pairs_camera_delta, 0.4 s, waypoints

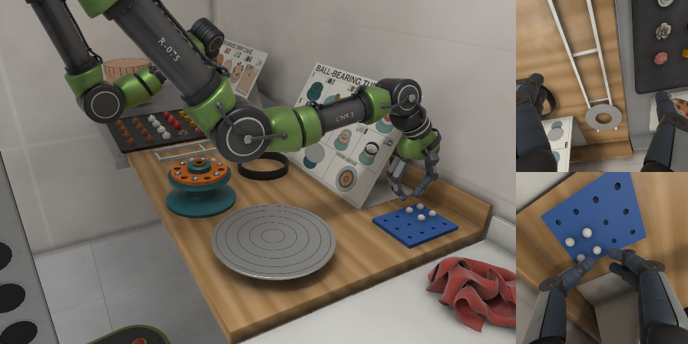R 347 44 924, -1 89 45, -99 4 -11, 19, tips 0 -19 146, 12 17 147, -12 17 146. L -155 -214 1297, 0 90 44, -17 -44 88, 126, tips 0 86 139, 12 -85 140, -12 -85 140. Base. Camera 522, 0 -89 -45

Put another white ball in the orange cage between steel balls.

R: position x=+12 y=+18 z=+9 rotation rx=+0.0 ry=+1.8 rz=+0.2 thumb thumb_x=+0 thumb_y=+0 thumb_z=+0 index index_x=+0 index_y=-1 index_z=+0 middle middle_x=+0 middle_y=-1 middle_z=+0 | L: position x=+0 y=+0 z=+0 thumb thumb_x=+0 thumb_y=+0 thumb_z=+0 index index_x=+0 index_y=-1 index_z=+0 middle middle_x=+0 middle_y=+0 middle_z=+1 | base forward=+0 left=+0 turn_left=+0.0
